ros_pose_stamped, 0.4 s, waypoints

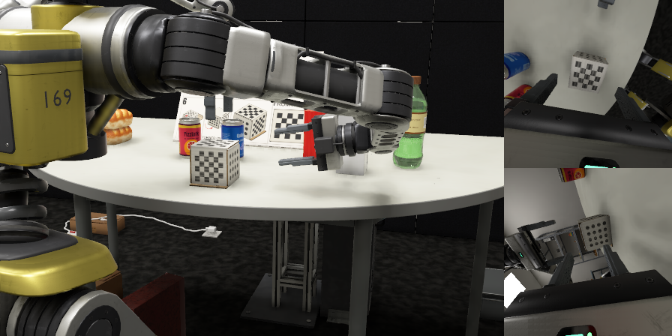R 488 -125 88, -24 96 -17, 4 -16 -99, 56. L 452 10 160, 0 0 -100, -97 -25 0, 108. Base. Camera -557 -648 338, 84 48 -25, 50 -87 1
right_pose: {position: {x: 0.4882, y: -0.1253, z: 0.0881}, orientation: {x: -0.758, y: -0.094, z: 0.080, w: 0.641}}
right_gripper: {position: 0.0558}
left_pose: {position: {x: 0.4523, y: 0.0104, z: 0.1601}, orientation: {x: -0.790, y: 0.614, z: 0.000, w: 0.000}}
left_gripper: {position: 0.1076}
base: {forward: 0.0000, left: 0.0000, turn_left: 0.000}

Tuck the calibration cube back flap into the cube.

finished: true
